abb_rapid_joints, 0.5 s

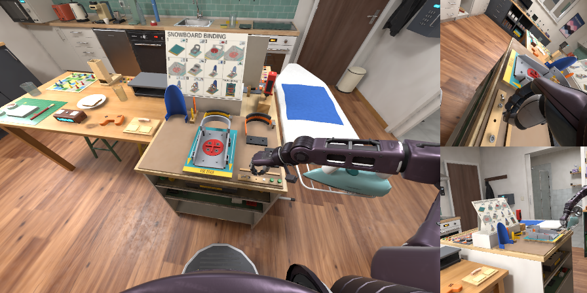R joints 96 61 -123 118 86 -28 -12, 414 -144 70, 0 -1 -100, 41 91 0, 4, tips 13 29 105, 20 46 105, 6 45 106, -8 34 52, -18 34 47. Torso joints 714. Base. Head 0 50. Camera 127 -3 571, 64 0 -77, 0 -100 0
MoveAbsJ [95.7,60.9,-122.8,118.4,86.0,-28.0,-11.6], vmax, fine, tool0;
g_MoveTo 3.8;
Set_thumb [13.2,29.4,104.9];
Set_index [20.4,46.3,104.9];
Set_middle [5.7,45.5,106.1];
Set_ring [-7.9,34.3,52.1];
Set_little [-17.5,33.8,46.9];
Set_torso [714.3];
Set_base [0.0,0.0,0.0];
Set_head [0.3,50.3];

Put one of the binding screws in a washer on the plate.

MoveAbsJ [98.1,49.9,-117.6,113.1,87.4,-32.1,-2.0], vmax, fine, tool0;
g_MoveTo 0.4;
Set_thumb [13.2,34.3,103.1];
Set_index [19.8,43.8,104.0];
Set_middle [5.5,43.2,105.2];
Set_ring [-8.0,34.3,52.0];
Set_little [-17.7,33.4,47.3];
